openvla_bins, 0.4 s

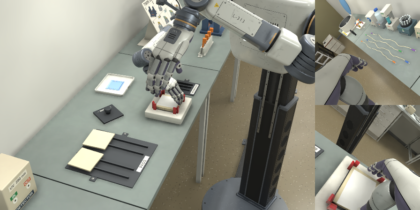R 50 -36 1716, 4 78 63, 94 19 -30, 96, tips 15 -10 124, 21 104 125, 4 105 125, -13 105 122, -28 103 103. L 20 -71 1014, 2 81 58, 66 -45 60, 96, tips 15 12 123, 21 -106 124, 4 -106 125, -13 -107 122, -28 -104 102. Base. Camera 1051, -2 -81 -58

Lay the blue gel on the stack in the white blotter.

128 117 120 128 128 128 255 128 128 128 128 128 128 128 128 128 128 128 128 128 128 128 128 128 128 128 128 128 255 128 128 128 128 128 128 128 128 128 128 128 128 128 128 128 128 128 128
